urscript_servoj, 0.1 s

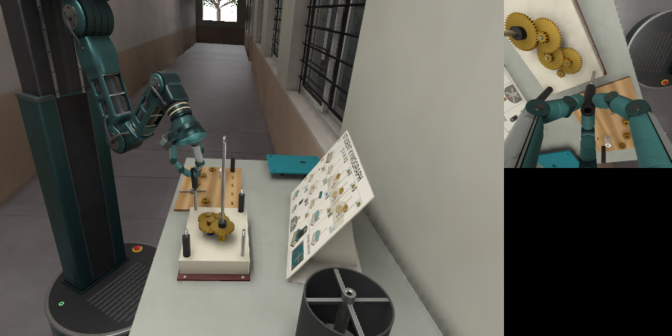R joints 0 9 134 -10 -99 -160, 447 -8 180, 12 10 -99, -92 39 -8, 12, tips 0 -14 152, 13 8 152, -12 7 152. Torso joints 649. Base. Camera 954 -629 586, -42 80 -44, 87 49 6
servoj([0.0084, 0.1607, 2.3454, -0.1738, -1.7326, -2.8005])
rq_move(234)
set_thumb([0.000, -0.014, 0.152])
set_index([0.013, 0.008, 0.152])
set_middle([-0.012, 0.007, 0.152])
set_torso([0.649])
set_base([0.000, 0.000, 0.0000])

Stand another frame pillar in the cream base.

servoj([0.0042, 0.1380, 2.3194, -0.1761, -1.6836, -2.7890])
rq_move(255)
set_thumb([0.000, -0.008, 0.149])
set_index([0.004, 0.002, 0.147])
set_middle([-0.003, 0.001, 0.147])
set_base([0.000, 0.000, 0.0003])
